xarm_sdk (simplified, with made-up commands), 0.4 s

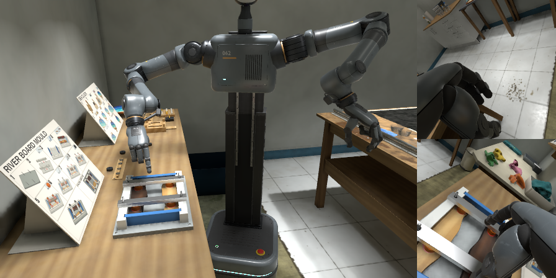R 546 -292 133, 0 7 -100, 92 39 2, 69, tips 17 -12 122, 29 104 124, 6 44 79, -13 40 67. L 461 418 216, 1 0 -100, -36 -93 0, 39, tips 17 -19 124, 26 -75 125, 6 -74 125, -13 -40 66. Base. Camera 1429 137 590, -91 -20 -36, -21 98 -2
right.set_servo_cartesian([546.0, -292.3, 132.9, 178.7, -3.6, 112.8])
right.set_gripper_position(612)
right.move_thumb(17.2, -11.9, 122.2)
right.move_index(28.8, 103.7, 124.3)
right.move_middle(5.6, 43.8, 78.6)
right.move_ring(-13.1, 40.0, 66.6)
left.set_servo_cartesian([461.1, 418.5, 215.6, 179.9, -0.3, -21.1])
left.set_gripper_position(349)
left.move_thumb(16.6, -18.8, 123.6)
left.move_index(26.1, -74.9, 124.6)
left.move_middle(5.6, -74.4, 124.5)
left.move_ring(-13.1, -40.2, 66.5)
base.move(0.0, 0.0, 0.0)

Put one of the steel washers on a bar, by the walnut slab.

right.set_servo_cartesian([538.4, -301.0, 132.7, 178.8, -3.6, 114.3])
right.set_gripper_position(554)
right.move_thumb(17.0, -5.8, 123.9)
right.move_index(27.9, 97.8, 124.9)
right.move_middle(5.6, 43.8, 74.6)
right.move_ring(-13.2, 40.0, 66.7)
left.set_gripper_position(348)
left.move_thumb(16.3, -18.0, 123.6)
left.move_index(26.3, -75.6, 124.6)
left.move_middle(5.6, -74.6, 124.5)
left.move_ring(-13.2, -40.2, 66.6)
